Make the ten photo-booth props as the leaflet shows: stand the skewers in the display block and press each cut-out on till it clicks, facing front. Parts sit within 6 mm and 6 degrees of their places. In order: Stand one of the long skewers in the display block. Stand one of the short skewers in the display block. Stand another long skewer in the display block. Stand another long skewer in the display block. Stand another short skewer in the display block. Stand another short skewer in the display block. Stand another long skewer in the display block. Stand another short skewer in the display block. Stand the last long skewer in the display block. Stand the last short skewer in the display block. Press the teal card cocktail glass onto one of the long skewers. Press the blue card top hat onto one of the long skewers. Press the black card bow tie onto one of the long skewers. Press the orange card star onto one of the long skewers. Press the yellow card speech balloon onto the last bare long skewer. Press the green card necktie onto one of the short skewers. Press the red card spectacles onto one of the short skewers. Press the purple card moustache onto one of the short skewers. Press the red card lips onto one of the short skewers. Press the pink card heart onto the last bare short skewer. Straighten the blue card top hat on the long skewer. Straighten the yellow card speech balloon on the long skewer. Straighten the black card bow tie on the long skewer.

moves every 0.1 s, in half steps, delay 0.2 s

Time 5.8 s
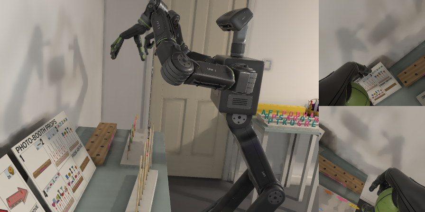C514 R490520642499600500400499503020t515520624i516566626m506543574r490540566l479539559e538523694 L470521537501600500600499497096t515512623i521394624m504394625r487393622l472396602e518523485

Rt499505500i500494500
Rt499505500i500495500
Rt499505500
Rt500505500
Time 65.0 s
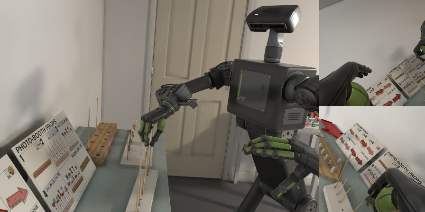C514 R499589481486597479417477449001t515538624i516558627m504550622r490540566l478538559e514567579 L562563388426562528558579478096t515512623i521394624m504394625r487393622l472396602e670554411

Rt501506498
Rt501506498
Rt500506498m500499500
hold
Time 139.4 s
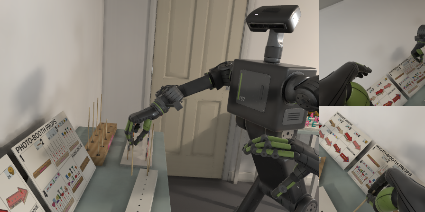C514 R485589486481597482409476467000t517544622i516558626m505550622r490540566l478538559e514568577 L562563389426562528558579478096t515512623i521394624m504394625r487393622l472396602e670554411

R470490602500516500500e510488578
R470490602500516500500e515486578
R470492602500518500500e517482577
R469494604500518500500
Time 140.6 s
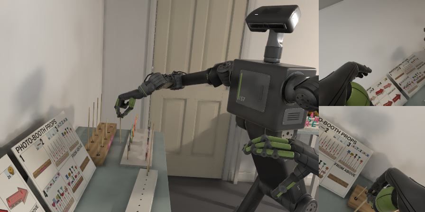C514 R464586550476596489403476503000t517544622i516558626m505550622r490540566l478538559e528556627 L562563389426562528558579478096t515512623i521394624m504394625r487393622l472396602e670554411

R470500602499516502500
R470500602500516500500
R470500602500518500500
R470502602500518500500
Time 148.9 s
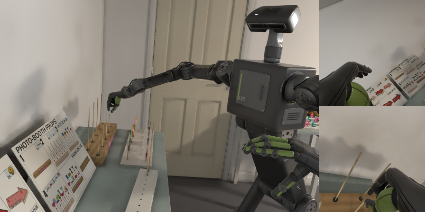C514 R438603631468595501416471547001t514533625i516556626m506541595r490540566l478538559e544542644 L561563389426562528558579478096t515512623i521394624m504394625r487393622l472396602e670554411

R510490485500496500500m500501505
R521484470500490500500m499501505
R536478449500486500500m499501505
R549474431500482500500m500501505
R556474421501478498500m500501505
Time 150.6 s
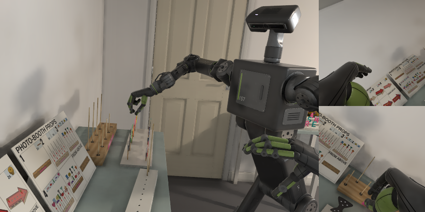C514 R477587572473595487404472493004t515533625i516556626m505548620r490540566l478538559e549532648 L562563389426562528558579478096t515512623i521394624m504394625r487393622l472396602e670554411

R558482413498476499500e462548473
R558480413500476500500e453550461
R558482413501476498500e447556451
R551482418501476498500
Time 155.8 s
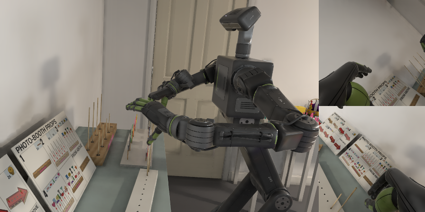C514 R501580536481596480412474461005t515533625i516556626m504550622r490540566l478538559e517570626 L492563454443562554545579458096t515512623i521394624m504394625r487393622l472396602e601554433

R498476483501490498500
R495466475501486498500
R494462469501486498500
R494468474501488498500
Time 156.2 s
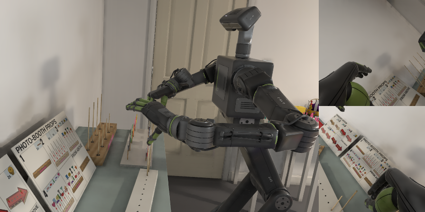C514 R500578535482596480412475459005t515533625i516556626m504550622r490540566l478538559e516569624 L492563453443562554545579458096t515512623i521394624m504394625r487393622l472396602e601554433

R498478483501490498500
R501486494
hold
hold
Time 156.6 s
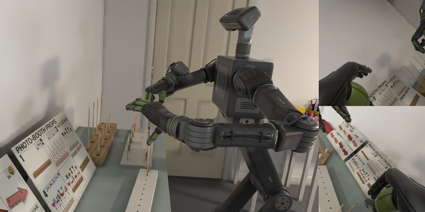C514 R499572528486597480417477449005t515533625i516556626m504550622r490540566l478538559e513564620 L492563453443562554545579458096t515512623i521394624m504394625r487393622l472396602e601554433

hold
hold
hold
R507514499
R512530495
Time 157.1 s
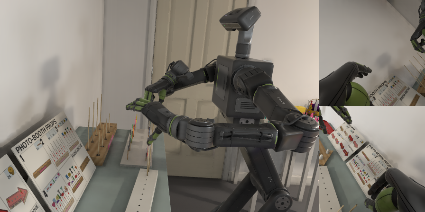C514 R499571528486597479417477449005t515533625i516556626m504550622r490540566l478538559e513564620 L492563454443562554545579458096t515512623i521394624m504394625r487393622l472396602e601554433

R513538493497500501500
R512540495
R509538500
R504532500
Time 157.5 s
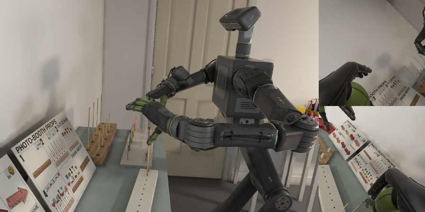C514 R501578526486597479417476449005t515533625i516556626m504550622r490540566l478538559e515567620 L492563453443562554545579458096t515512623i521394624m504394625r487393622l472396602e601554433

R504528502e504508505
R505524503
R508520502
R509518500
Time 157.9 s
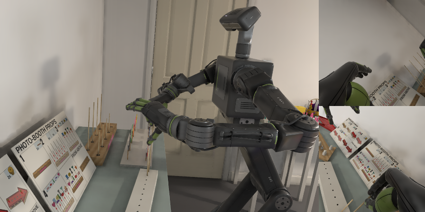C514 R501585526486597478417476449005t515533625i516556626m504550622r490540566l478538559e517571621 L492563454443562554545579458096t515512623i521394624m504394625r487393622l472396602e601554433

R506510501
hold
hold
hold
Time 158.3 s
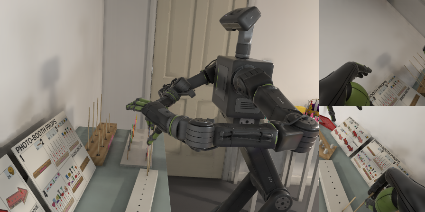C514 R502589526486597478417476449005t515533625i516556626m504550622r490540566l478538559e518573622 L492563454443562554545579458096t515512623i521394624m504394625r487393622l472396602e601554433

hold
hold
R502498505
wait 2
R502496501
hold
Rt500503500
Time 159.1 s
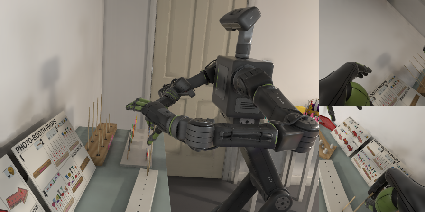C514 R502589526486597478417476449005t515533625i516556626m504550622r490540566l478538559e518574622 L492563454443562554545579458096t515512623i521394624m504394625r487393622l472396602e601554433

Rt501507498
Rt501507498
Rt501507498
Rt501506499
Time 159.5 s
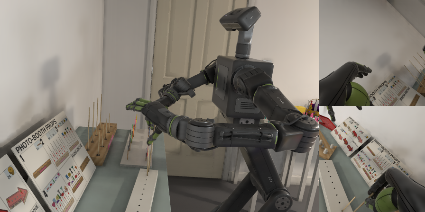C514 R502588526486597478417476449004t515534625i516556626m504550622r490540566l478538559e518573622 L492563453443562554545579458096t515512623i521394624m504394625r487393622l472396602e601554433

Rt500505498
Rt500505498
Ri500498499
Rt500503499m500499500
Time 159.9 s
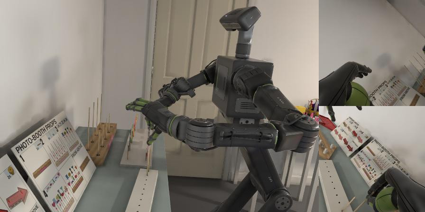C514 R502588526486597478417476449000t516541623i516557626m504550622r490540566l478538559e518573622 L492563454443562554545579458096t515512623i521394624m504394625r487393622l472396602e601554433

hold
Rm500498499
hold
hold
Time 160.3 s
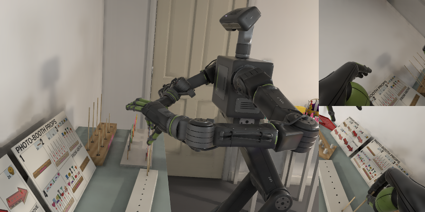C514 R502588526486597478417476449000t516542622i516557626m504550622r490540566l478538559e518573622 L492563454443562554545579458096t515512623i521394624m504394625r487393622l472396602e601554433

R498484504
R495468504
R495448504500502500500
R496432507500504500500
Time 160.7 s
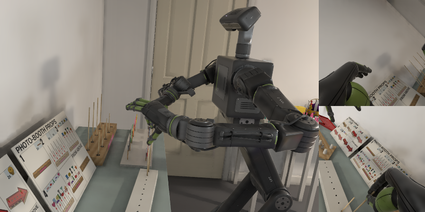C514 R502586526485597478417476449000t516542622i516557626m504550622r490540566l478538559e518573622 L492563454443562554545579458096t515512623i521394624m504394625r487393622l472396602e601554433

R493414512500508500500
R489404521500514500500e470428484
R483404536500516500500e464398512
R475408550500518500500e469382533
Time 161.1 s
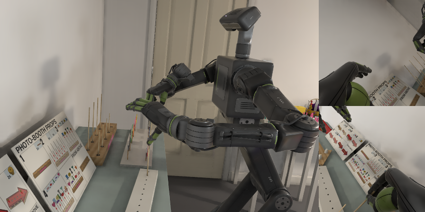C514 R500573528485597479415476452000t516542622i516557626m504550622r490540566l478538559e514566619 L492563454443562554545579458096t515512623i521394624m504394625r487393622l472396602e601554433

R466418563500518500500e480386558
R461428572500516500500e495406565
R460440578500516500500e505446559
R458450582498516499500e510474558
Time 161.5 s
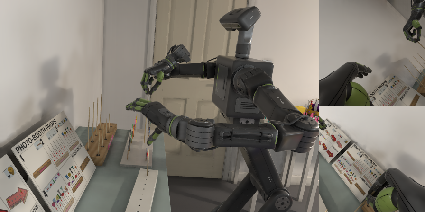C514 R493552540482597481409476465000t516542622i516557626m504550622r490540566l478538559e508543626 L492563454443562554545579458096t515512623i521394624m504394625r487393622l472396602e601554433

R455458585500516500500e513484559
R452464590500518500500e517488561
R451470592500518500500
R452480594500516500500
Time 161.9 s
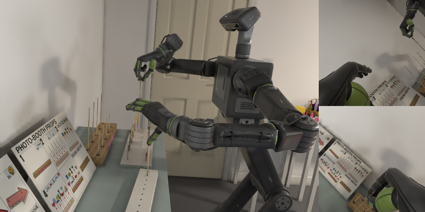C514 R483542557480596483406476476000t516542622i516557626m504550622r490540566l478538559e510535640 L492563454443562554545579458096t515512623i521394624m504394625r487393622l472396602e601554433

R452484594500516500500
R450486593499518502500
R451490592501518503500
R453494593502516501500
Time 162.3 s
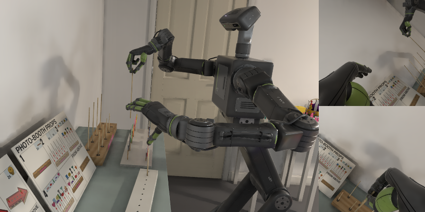C514 R472538578478596485403476489000t516542622i516557626m504550622r490540566l478538559e515534654 L492563454443562554545579458096t515512623i521394624m504394625r487393622l472396602e601554433

R452498594500516500500e531502548
R452500594500516500500
R452502594499518502500
R450506593499518502500e521516525
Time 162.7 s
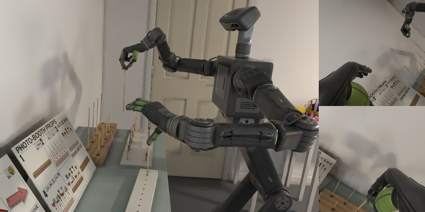C514 R460537598476596488403476501000t516542622i516557626m504550622r490540566l478538559e522535664 L492563453443562554545579458096t515512623i521394624m504394625r487393622l472396602e601554433

R450510593500516500500
R451512592500516500500
R452514594501518503500
R453516593501518503500
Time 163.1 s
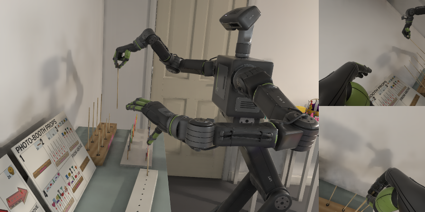C514 R449539618475596491404477513000t516542622i516557626m504550622r490540566l478538559e526537671 L492563454443562554545579458096t515512623i521394624m504394625r487393622l472396602e601553433

R453520593499516502500
R453524591500516500500
R453526591502518501500
R454530589501518503500
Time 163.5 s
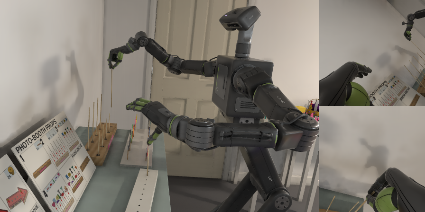C514 R437543638474596494406476525000t516542622i516557626m504550622r490540566l478538559e529539674 L492563454443562554545579458096t515512623i521394624m504394625r487393622l472396602e601554433

R456538586499518502500
R458544582500516500500e495506493
R462548570501516503500e491508491
R471550555501514503500e494514490
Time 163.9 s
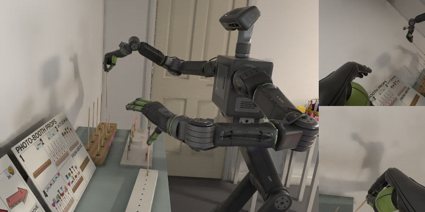C514 R428550655473596497410476536000t516542622i516557626m504549622r490540566l478538559e529541673 L492563454443562554545579458096t515512623i521394624m504394625r487393622l472396602e601554433

R484546534500510500500e495510493
R491532520502508501500e497510494
R498516508
R500502500499500502500
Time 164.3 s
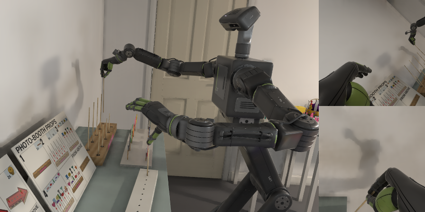C514 R421561667473596499414476545000t516542622i516557626m504549621r490540566l478538559e528542672 L492563454443562554545579458096t515512623i521394624m504394625r487393622l472396602e601554433

hold
hold
hold
hold
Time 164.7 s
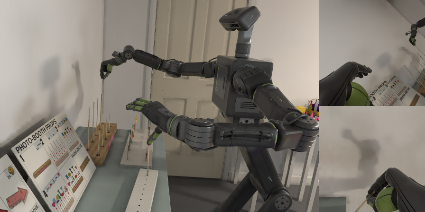C514 R420563668473596500415476546000t516542622i516557626m504549621r490540566l478538559e528544671 L492563454443562554545579458096t515512623i521394624m504394625r487393622l472396602e601554433

R504498500
hold
hold
hold
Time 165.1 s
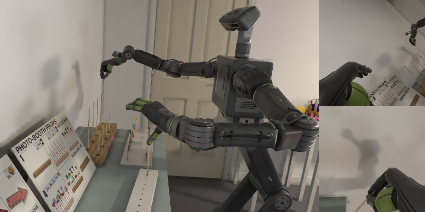C514 R420563668473596500415476546000t516542622i516557626m504549621r490540566l478538559e528544671 L492563454443562554545579458096t515512623i521394624m504394625r487393622l472396602e601554433

R504514505499500502500
R509532509
R510542510497500501500
R509542509496500503500
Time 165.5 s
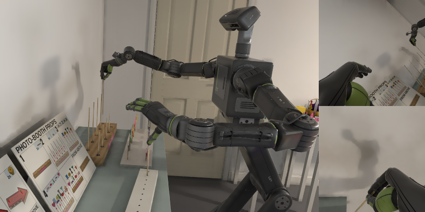C514 R420564668472596500415475546000t516542622i516557626m504549621r490540566l478538559e528544672 L492563454443562554545579458096t515512623i521394624m504394625r487393622l472396602e601554433

R506538506
R504528502
R502514501
hold
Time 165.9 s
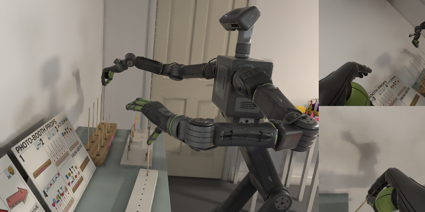C514 R422574670471596498415475547000t516542622i516557626m504549621r490540566l478538559e531549674 L492563454443562554545579458096t515512623i521394624m504394625r487393622l472396602e601554433

hold
R504498500
hold
hold
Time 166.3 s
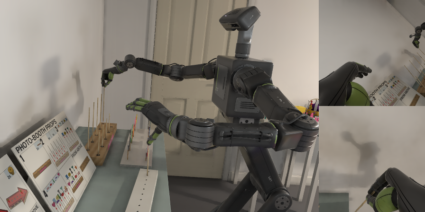C514 R422575670471596498415475547000t516542622i516557626m504549621r490540566l478538559e532550674 L492563454443562554545579458096t515512623i521394624m504394625r487393622l472396602e601554433

R501508503
R500516500
R500522500
R502526501
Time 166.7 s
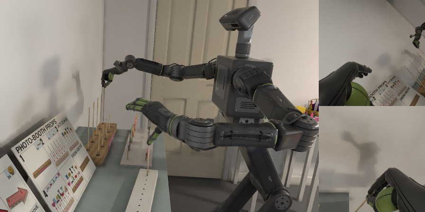C514 R422577670471596498415475547000t516542622i516557626m504549621r490540566l478538559e532550674 L492563454443562554545579458096t515512623i521394624m504394625r487393622l472396602e601554433

R504526502
R504526502
R502524501
R503520499
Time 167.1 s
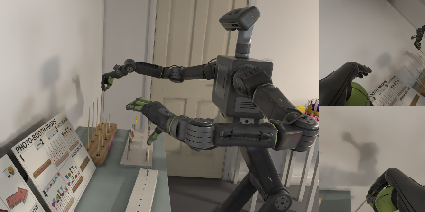C514 R422582670471596498415475547000t516542622i516557626m504549621r490540566l478538559e532552674 L492563454443562554545579458096t515512623i521394624m504394625r487393622l472396602e601554433

R503510499
hold
hold
Rt500498500i501500500m500501500
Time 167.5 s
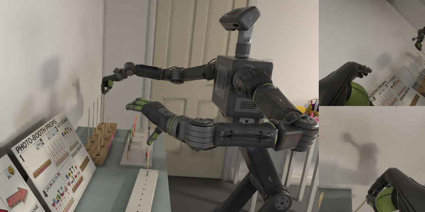C514 R422587670471596498415475547000t516542622i516557626m504549621r490540566l478538559e533554673 L492563454443562554545579458096t515512623i521394624m504394625r487393622l472396602e601554433

Rt501499499i501500500m500502501
Rt501499499i500499500
Rt501498500i499500500
Rt499496501m501500500
Rm500499500
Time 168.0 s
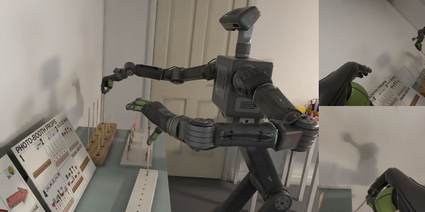C514 R422586670471596498415475547000t517541622i517557626m504551622r490540566l478538559e533554673 L492563454443562554545579458096t515512623i521394624m504394625r487393622l472396602e601554433

hold
Rt499497501
hold
Rt499497501
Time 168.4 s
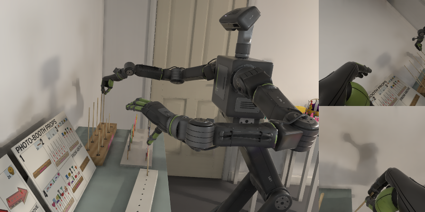C514 R422586670471596498415475547003t516536623i516557626m504551622r490540566l478538559e533554673 L492563454443562554545579458096t515512623i521394624m504394625r487393622l472396602e601554433

hold
Rt499498501
R502496501t499497501
R502480501
R503462499e495478504
R513458484500496500500e501480510
R524462463500492500500
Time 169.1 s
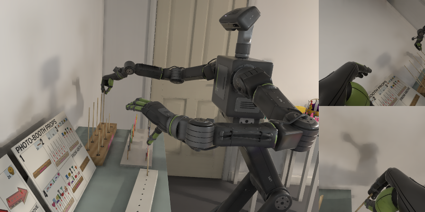C514 R422584670471596498415475547007t514532624i516557626m504551622r490540566l478538559e532554673 L492563454443562554545579458096t515512623i521394624m504394625r487393622l472396602e601554433

R536478438500488500500
R544492417500484500500
R549502408501482498500
R550504407501480498500
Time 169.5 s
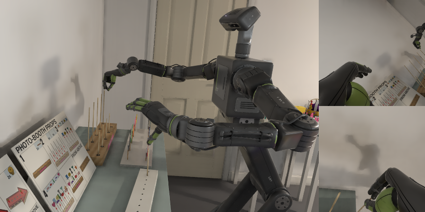C514 R427578659471596497412475540007t514532624i516557626m504551622r490540566l478538559e535551676 L492563454443562554545579458096t515512623i521394624m504394625r487393622l472396602e601554433

R549506408500480500500
R548506410500480500500e504504502
R549508408499480497500
R549506408499482497500
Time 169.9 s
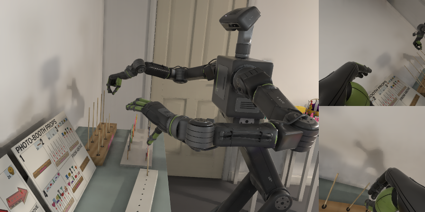C514 R438579638472596494407474527007t514532624i516557626m504550622r490540566l478538559e538554678 L492563454443562554545579458096t515512623i521394624m504394625r487393622l472396602e601554433

R550508407500482500500
R549508408500480500500
R548510410501480498500
R548508410501482498500e479510475
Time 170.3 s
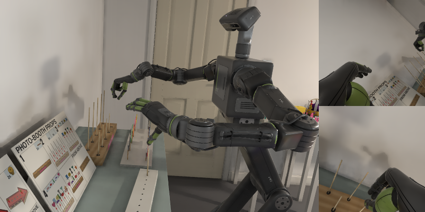C514 R449581618473596490404474514007t514532624i516557626m504550622r490540566l478538559e537556677 L492563454443562554545579458096t515512623i521394624m504394625r487393622l472396602e601554433

R549508408500482500500
R549508408500480500500
R550510411501480498500
R550510411501482498500
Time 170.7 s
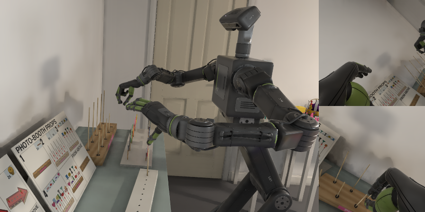C514 R459583597475596487403475500007t514532624i516557626m504550622r490540566l478538559e533559671 L492563454443562554545579458096t515512623i521394624m504394625r487393622l472396602e601554433

R548510410500482500500e471516453
R549510408500480500500e470514450
R549510408500480500500e471516444
R550510411500482500500e474518438
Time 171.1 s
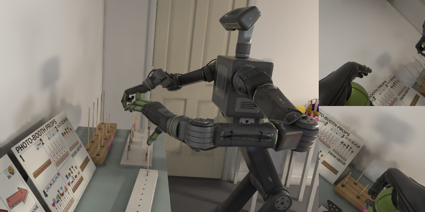C514 R469585579477596485404475487007t514532624i516557626m504550622r490540566l478538559e527563662 L492563453443562554545579458096t515512623i521394624m504394625r487393622l472396602e601554433

R550510411500482500500e476518435
R548512410501480498500e477516433
R548512410501480498500e481514431
R548512410500482500500e484514428
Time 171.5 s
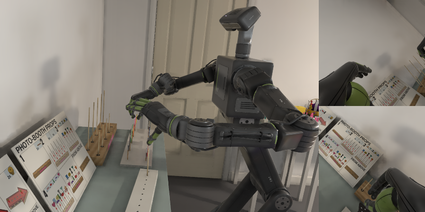C514 R481588556480596482407476472007t514532624i516557626m504550622r490540566l478538559e521567649 L492563453443562554545579458096t515512623i521394624m504394625r487393622l472396602e601554433

R550512411500482500500e488514425
R549514413500482500500e492514426
R544514417500482500500e496512432
R541516429500484500500e498508440
